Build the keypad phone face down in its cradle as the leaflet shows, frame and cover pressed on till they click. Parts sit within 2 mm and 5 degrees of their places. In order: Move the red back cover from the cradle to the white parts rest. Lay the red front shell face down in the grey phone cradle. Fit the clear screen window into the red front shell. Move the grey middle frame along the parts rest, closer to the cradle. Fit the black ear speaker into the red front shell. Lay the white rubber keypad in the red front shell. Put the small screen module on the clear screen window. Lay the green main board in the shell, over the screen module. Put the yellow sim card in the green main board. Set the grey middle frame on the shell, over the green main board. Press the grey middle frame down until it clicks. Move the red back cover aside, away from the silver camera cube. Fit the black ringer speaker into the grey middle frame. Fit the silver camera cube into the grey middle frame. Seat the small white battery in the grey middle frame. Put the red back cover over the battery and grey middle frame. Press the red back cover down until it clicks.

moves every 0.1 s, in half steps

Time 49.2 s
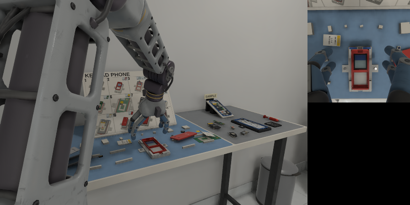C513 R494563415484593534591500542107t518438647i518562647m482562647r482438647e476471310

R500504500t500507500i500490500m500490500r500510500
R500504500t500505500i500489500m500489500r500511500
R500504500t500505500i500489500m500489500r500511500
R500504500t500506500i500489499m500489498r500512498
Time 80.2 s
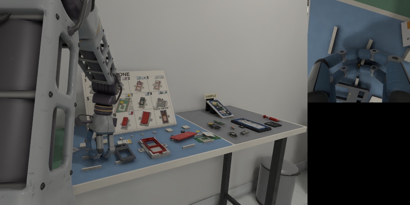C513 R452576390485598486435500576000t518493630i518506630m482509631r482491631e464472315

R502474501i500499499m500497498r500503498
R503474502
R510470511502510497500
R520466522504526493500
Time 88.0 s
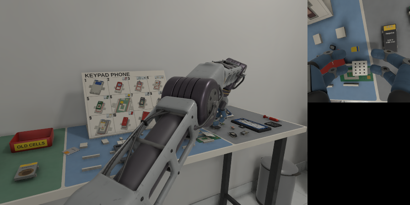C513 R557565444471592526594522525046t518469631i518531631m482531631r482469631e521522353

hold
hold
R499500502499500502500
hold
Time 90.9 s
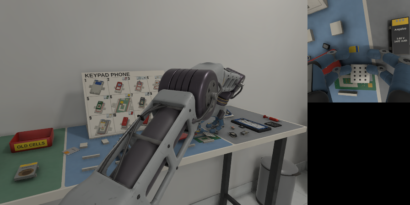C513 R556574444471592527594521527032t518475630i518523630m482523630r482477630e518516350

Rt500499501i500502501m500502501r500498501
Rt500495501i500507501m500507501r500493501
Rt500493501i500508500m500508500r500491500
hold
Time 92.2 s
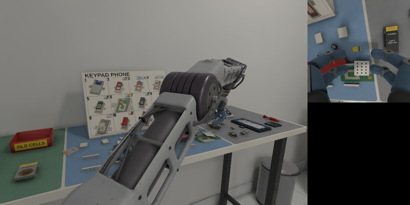C513 R556563444471592527594521527046t518469631i518531631m482531631r482469631e519518351

R506500501
hold
hold
hold
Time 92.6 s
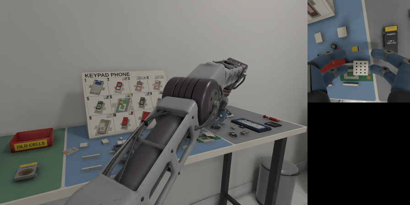C513 R557564444470592527594522528046t518469631i518531631m482531631r482469631e520521352

R503508499501502498500
R504516500502504497500
R501526498500504496500
R497534498499504497500
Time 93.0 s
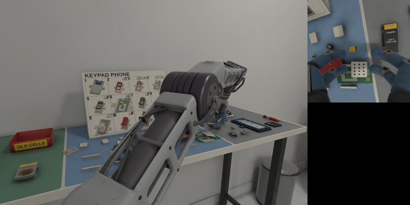C513 R557569444473592528595520526046t518469631i518531631m482531631r482469631e519518351

R495534497
R495528497
R497520498
R497512501
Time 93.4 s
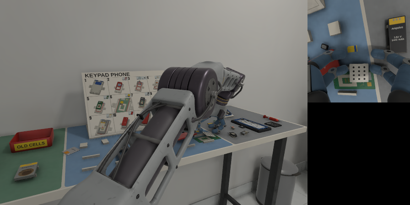C513 R557574444473592528595520525046t518469631i518531631m482531631r482469631e518515350

hold
R498502499
hold
R500500500
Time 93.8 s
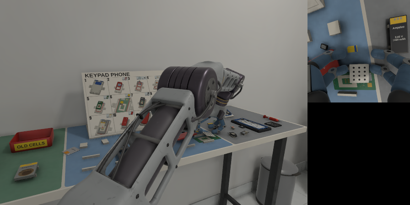C513 R556574444473592528595520525046t518469631i518531631m482531631r482469631e518515349

Ri500498500m500498500r500502500
Rt500504500i500495500m500495500r500505500
hold
Rt500505500i500495500m500495500r500505500
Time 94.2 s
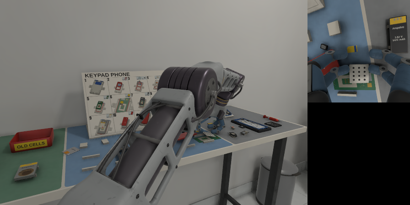C513 R557574444473592528595520525038t518472631i518527631m482527631r482473631e518515350

Rt500501500i500498500m500499500r500501500
Rt500503499i500496498m500496498r500504498
Rt500504498i500493497m500492497r500508497
Rt500504498i500493497m500491497r500509497
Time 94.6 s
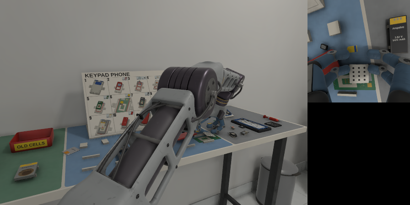C513 R557574444473592528595520525029t518476629i518521629m482526630r482473630e518515350

hold
hold
hold
Rt500498502i500506503m500498500r500503500
hold
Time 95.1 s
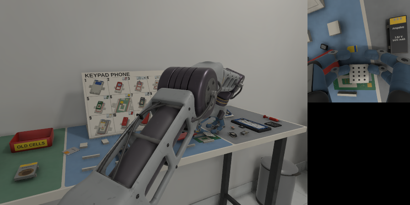C513 R557574444473592528595520525026t518477629i518519628m482526631r482474631e518515350

Rm500497500
Rr500504499
R500498500t500501500i500499500m500498499r500502499
R500488500t500503499i500497499m500495498r500505498
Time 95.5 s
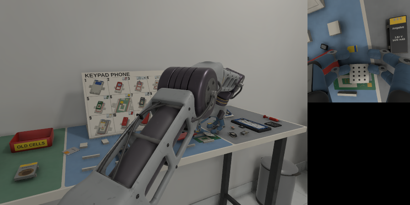C513 R557574444473592528595520525032t518476630i518524630m482526632r482474631e518515350

R500478500t500504499i500494498m500493497r500507497
R498474499
R493476496
R478470486502500497500
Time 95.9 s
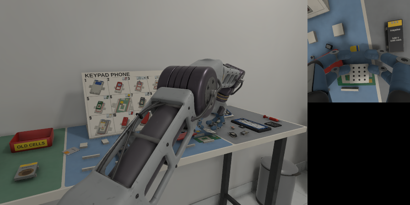C513 R556569443473592528595520525023t518480630i518518629m482526631r482474631e518514349

R461464476505500492500
R444464465511500483500
R435476460513500475500
R426480452516500470500
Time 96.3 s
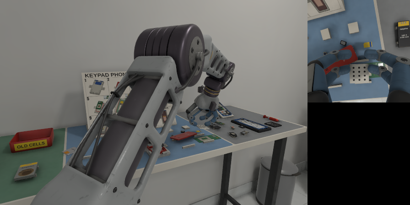C513 R546563437484592534596507526022t518480629i518518628m482526631r482474631e505494337

R416488446515498469500
R406490439512496472500
R403498440508494484500
R406500439506490499500
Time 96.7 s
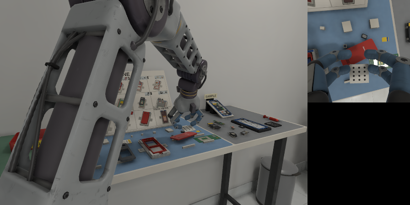C513 R528561426500590543595487528022t518480629i518518628m482526631r482474631e487476319

R410504440505486515500
R414504442506484525500
R420510443505484529500
R427514450505486529500
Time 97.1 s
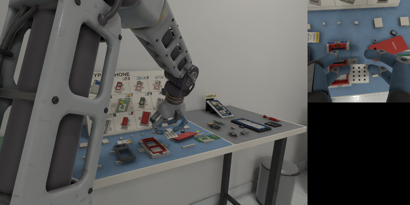C513 R509562414483587547593498537022t518480629i518518628m482526631r482474631e481470307

R443518460505490522500
R459518472503494514500
R477518484
R490516494
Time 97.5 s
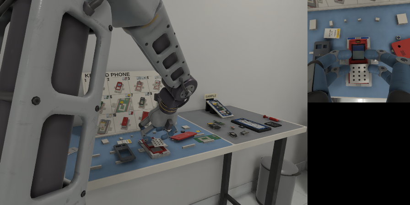C513 R499565408472583548591507542022t518480629i518518628m482526631r482474631e479469303

hold
hold
hold
R500504500
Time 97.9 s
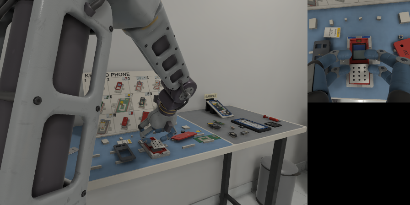C513 R499566407471583548591507542022t518480629i518518628m482526631r482474631e479469303

R497510501503502499500
R497512501
R497510501504500498500
R500510500
